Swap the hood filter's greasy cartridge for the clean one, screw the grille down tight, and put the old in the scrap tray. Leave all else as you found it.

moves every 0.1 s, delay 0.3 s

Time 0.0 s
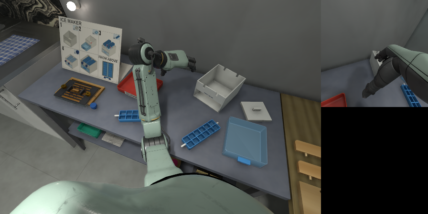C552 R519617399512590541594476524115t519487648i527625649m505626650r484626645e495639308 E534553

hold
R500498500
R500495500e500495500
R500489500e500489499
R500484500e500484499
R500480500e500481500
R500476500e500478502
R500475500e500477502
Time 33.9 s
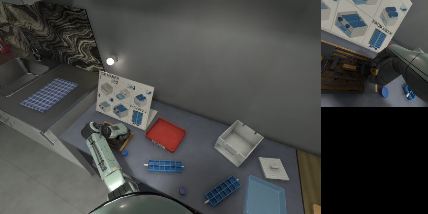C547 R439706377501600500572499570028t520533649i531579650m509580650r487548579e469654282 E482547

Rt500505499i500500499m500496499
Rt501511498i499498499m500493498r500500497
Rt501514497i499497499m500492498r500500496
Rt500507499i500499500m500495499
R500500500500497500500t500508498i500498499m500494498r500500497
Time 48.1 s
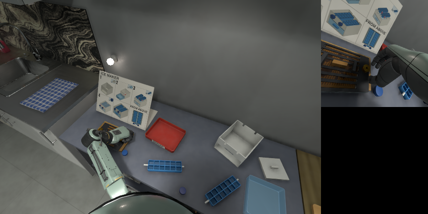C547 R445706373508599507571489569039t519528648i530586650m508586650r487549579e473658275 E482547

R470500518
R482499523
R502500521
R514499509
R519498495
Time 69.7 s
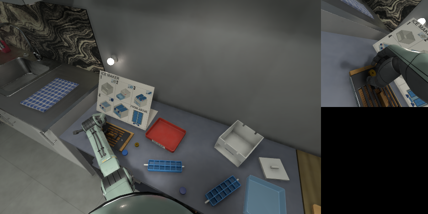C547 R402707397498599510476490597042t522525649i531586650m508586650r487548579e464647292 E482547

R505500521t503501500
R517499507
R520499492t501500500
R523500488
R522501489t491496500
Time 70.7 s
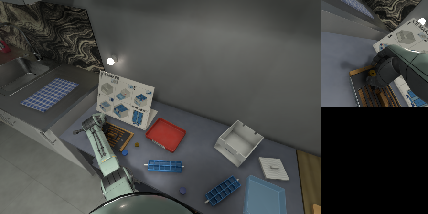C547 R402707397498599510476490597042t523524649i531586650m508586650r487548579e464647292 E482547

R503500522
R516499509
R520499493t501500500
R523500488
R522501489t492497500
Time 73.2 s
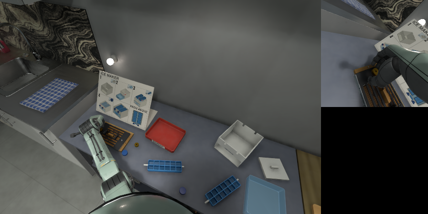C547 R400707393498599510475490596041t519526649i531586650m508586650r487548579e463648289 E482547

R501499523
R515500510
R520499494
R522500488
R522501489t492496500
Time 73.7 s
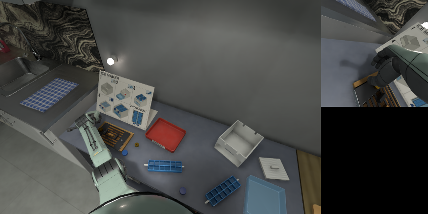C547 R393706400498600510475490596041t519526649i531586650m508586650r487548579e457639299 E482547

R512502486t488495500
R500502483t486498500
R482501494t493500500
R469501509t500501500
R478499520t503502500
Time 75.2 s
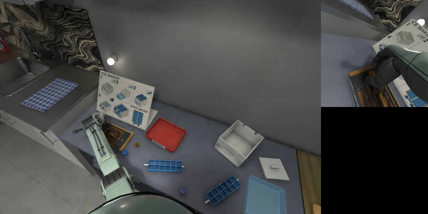C547 R402705397498599510476490596042t521525649i531586650m508586650r487548579e464647292 E482547

R497500524
R514500514t502500500
R520499496
R522500488
R523501489t493496500
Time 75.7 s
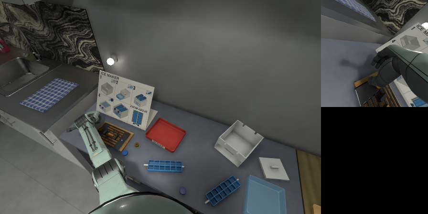C547 R393706400498600510475490596041t518526649i531586650m508586650r487548579e457639299 E482547

R515502487t488496500
R502502483t486498500
R485500492t492500500
R470500506t500501500
R475499518t503501500
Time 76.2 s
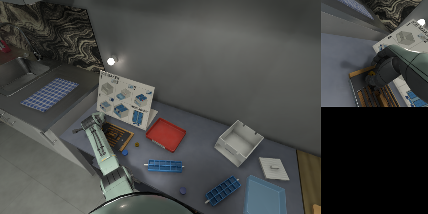C547 R402706397498599510476490597042t523525649i531586650m508586650r487548579e464647292 E482547

R495500524t504501500
R513500516
R520499498
R516500489
Rt493497500
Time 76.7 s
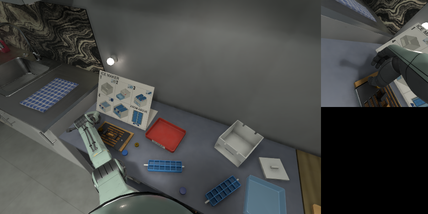C547 R393706401498600510475490596041t518526649i531586650m508586650r487548579e457639298 E482547

R505501499t491497500
Rt490496500
Rt489497500
R508501499t488497500
R515501497t487498500
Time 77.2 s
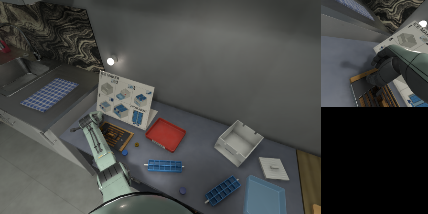C547 R398705400497599510476490596039t525528648i531586650m508586650r487548579e460643296 E482547

R516502498t486498499
Rt486502499
R503500502t492506498
Rt498507499
Rt502506499
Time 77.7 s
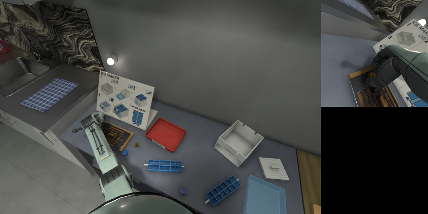C547 R400705398498600510476490597046t521521650i531586650m508586650r487548579e463645294 E482547

Rt505506500
R501500500t507506500
R503500499t508505500
R503500496t507504500
R496500488t507503500
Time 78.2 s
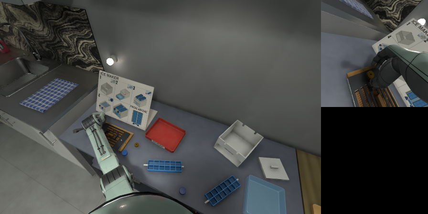C547 R401706398498600510475490596043t510524648i531586650m508586650r487548579e463645294 E482547

R490499482
R493500486500500500500t503500500
R498500496t500498500
Rt499497500
hold
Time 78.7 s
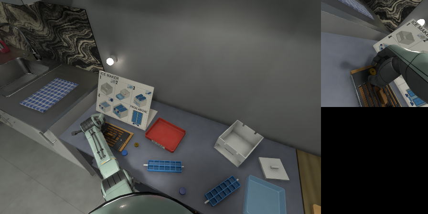C547 R401706395497599510475490596038t520529648i531586650m508586650r487548579e463648290 E482547

hold
R498500501
R488500509
R477500517
R477500521
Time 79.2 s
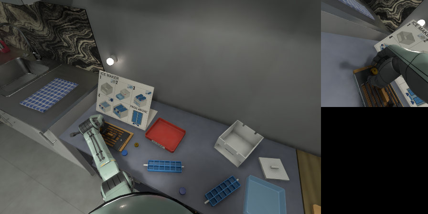C547 R400706392497599510475490596040t520527648i531586650m508586650r487548579e463648289 E482547

R493500520
R510499514
R522499497
R527499483
R527501481t494498501
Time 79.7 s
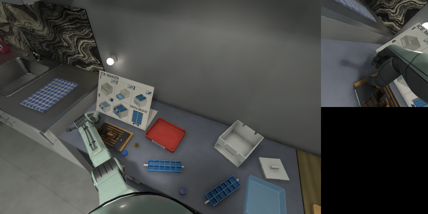C547 R392706401498600510475490596040t520527648i531586650m508586650r487548579e456638298 E482547

R524502493t488495501
R510501502t488499500
R484501496t497500500
R466501491t501500500
R469500503t504501500
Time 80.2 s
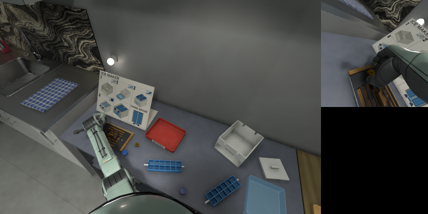C547 R404705397497599510476489596041t520526649i531586650m508586650r487548579e465647292 E482547

R480498519
R490499525
R503500517
R514500504
R521500489
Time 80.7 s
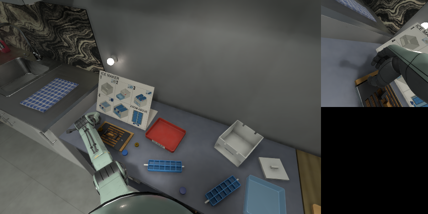C547 R392706400498599510475490596041t519526649i531586650m508586650r487548579e457640298 E482547

R526499480
R528501479t495496500
R525502492t489493501
R512501503t489497500
R486500497t497499500
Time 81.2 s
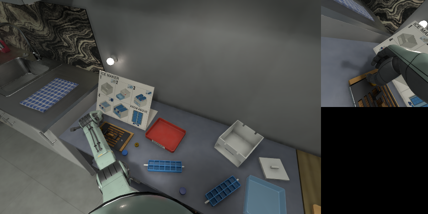C547 R398705399497599510475489596035t528532648i531586650m508586650r487548579e461644295 E482547

R466501490t501501500
R468500501
R480499519t502501500
R489499526
R501500517
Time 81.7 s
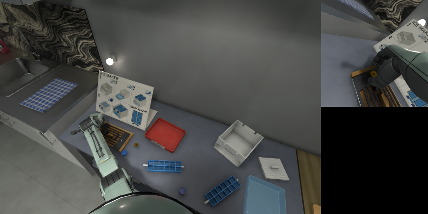C547 R397706395497599510475490596042t517525649i531586650m508586650r487548579e461646291 E482547

R512500505
R520500491
R525498481
R529501479
R526503490t490491501
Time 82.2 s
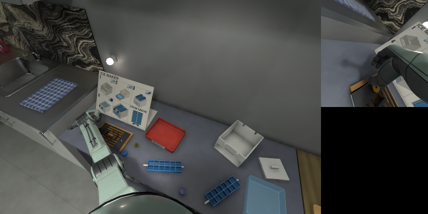C547 R392706403498600509475490596041t519526649i531586650m508586650r487548579e456637299 E482547

R518505500t485485502
R495507497t483488502
R472506492t488493500
R467501501t498500500
R477499517t504504500
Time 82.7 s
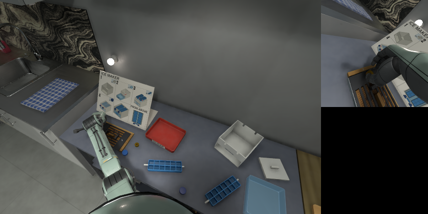C547 R403704398497599510476489596039t524527648i531586650m508586650r487548579e464647293 E482547

R486498525
R500499518t504503500
R512499507
R520500493
R524499482
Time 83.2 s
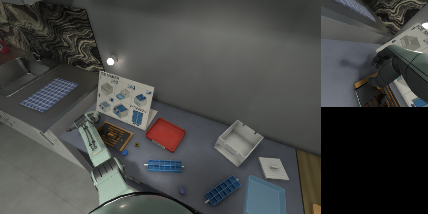C547 R392706400498599510475490596043t517524649i531586650m508586650r487548579e455637300 E482547

R528501478
R526502489t491492501
R520505500t485485502
R498507498t483487501
R474507491t486493500
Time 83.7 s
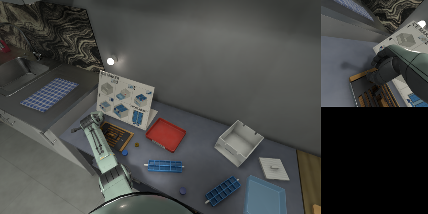C547 R400704398496599511476489596029t532538646i531586650m508586650r487548579e463646293 E482547

R467501500t498500500
R476499515t504504500
R485498524t506505500
R498499520
R510499509
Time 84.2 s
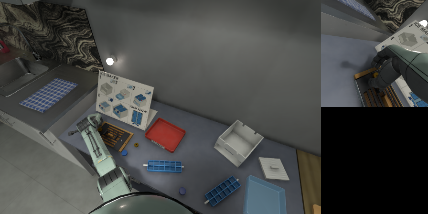C547 R396706394497600509475490596045t513521648i531586650m508586650r487548579e459644293 E482547

R519500494
R525499482
R529501478
R526502488t491492501
R522505499t486486502
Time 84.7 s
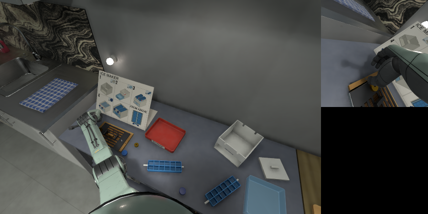C547 R395705402497599510475490596037t522530648i531586650m508586650r487548579e458639298 E482547

R507507497t483488502
R488506487t488493500
R483500486t499500500
R491499492t504504500
Rt506505500
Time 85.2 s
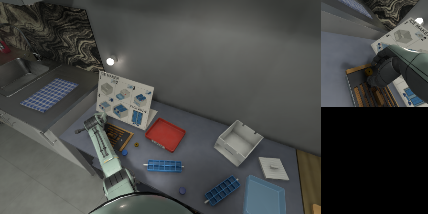C547 R403706396497599510476490596042t518524649i531586650m508586650r487548579e464648291 E482547

hold
hold
R500500500
R495499502
R485499512
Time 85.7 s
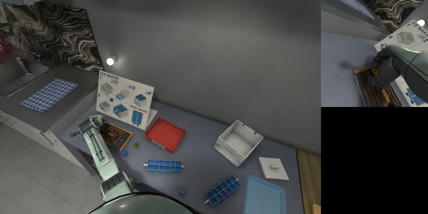C547 R399706393497599510475490596041t519526649i531586650m508586650r487548579e463648289 E482547

R476499521
R482500522
R498500520
R514500509
R523499492
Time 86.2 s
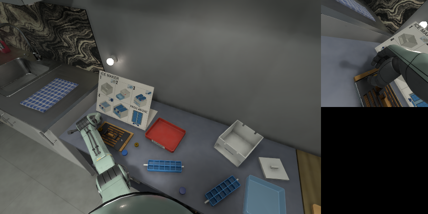C547 R395705397497599510475490596040t519527649i531586650m508586650r487548579e458642296 E482547

R527500480
R526501484t492494500
R522504496t486489502
R506507498t484484503
R483507492t482489501
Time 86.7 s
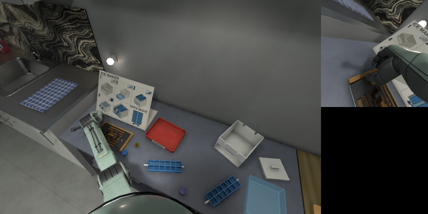C547 R399705399496599510476489596031t531536647i531586650m508586650r487548579e462645294 E482547

R473509496t484491500
R474502511t496500499
R482499521t504504500
R494498520t507505500
R507498512
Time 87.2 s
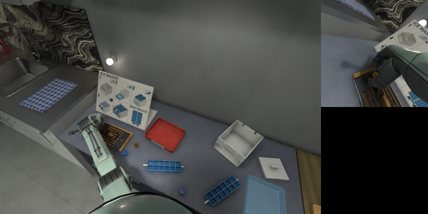C547 R395706396497600510476490596045t514521649i531586650m508586650r487548579e459644293 E482547

R517500499t502502500
R522500486
R527500478
R526502483t493491501
R523505496t487485502
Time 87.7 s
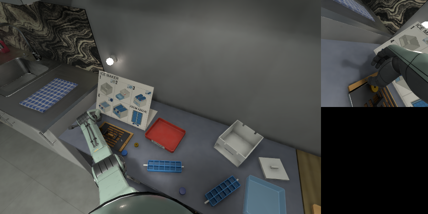C547 R394705403497599510475490596039t521528648i531586650m508586650r487548579e457638299 E482547

R506505498t484478504
R486505489t475476504
R479506493t475474503
R481505509t483482500
R481499523t502502500
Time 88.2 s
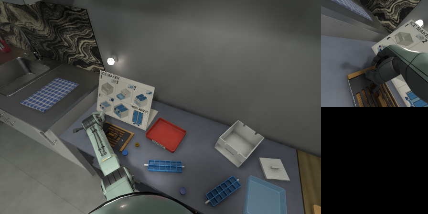C547 R401704398496599511476489596026t534540645i531586650m508586650r487548579e463646293 E482547

R491500520t508509500
R505499510t509511500
R516499497
R523499486
R527500480
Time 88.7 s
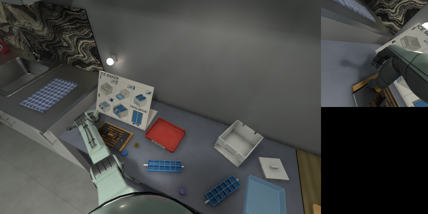C547 R392706402498600510475490596046t515521649i531586650m508586650r487548579e455636300 E482547

R526502485t493494501
R522504497t486489502
R507506498t484484503
R484507492t482488501
R474509496t483490500
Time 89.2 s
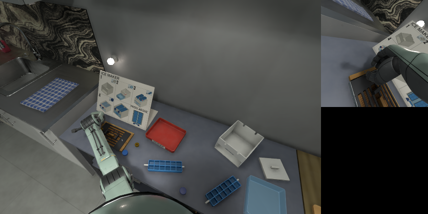C547 R401704398496599511476488596029t533538646i531586650m508586650r487548579e464646293 E482547

R474502512t495499500
R481499522t503504500
R493498519t507506500
R507498511
R517500499
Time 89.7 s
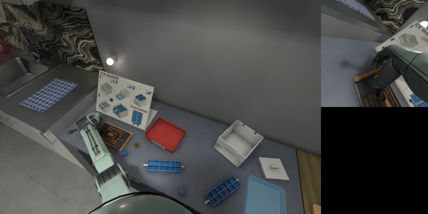C547 R394706398498600510475490596046t512521649i531586650m508586650r487548579e458642295 E482547

R522500486
R526500479
R526502484t493490501
R523504496t487484502
R512505496t484478504
